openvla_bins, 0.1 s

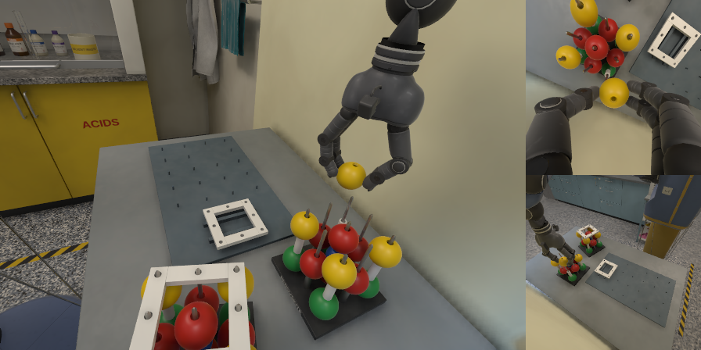R 165 -6 446, -9 80 60, -76 -44 48, 42, tips 0 -33 176, 15 31 178, -15 32 178. Base. Camera 471, 9 -81 -59

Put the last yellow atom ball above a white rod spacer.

130 130 126 128 128 128 45 128 128 128 128 128 128 128 128 128 128 128 128
